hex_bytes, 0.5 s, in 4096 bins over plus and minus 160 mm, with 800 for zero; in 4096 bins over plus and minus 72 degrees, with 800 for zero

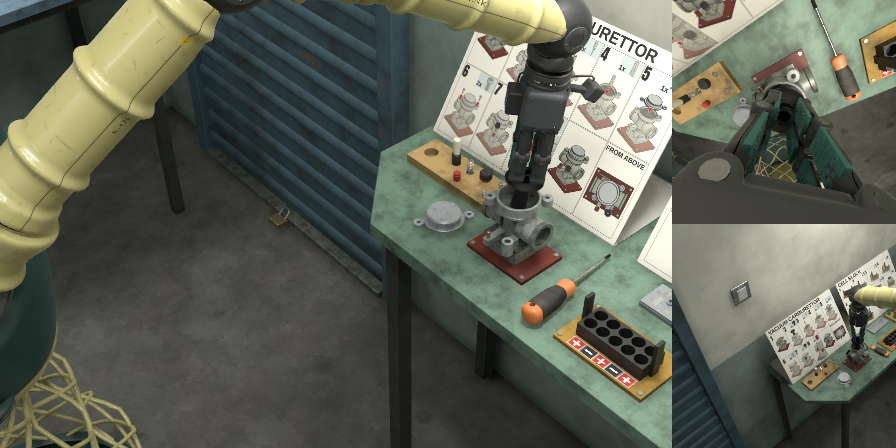R 236 878 1137, -9 100 1, -12 0 -99, 19. Camera 1051, -3 65 76, 100 5 0

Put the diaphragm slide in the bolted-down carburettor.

7A37FD86280488E800FF4
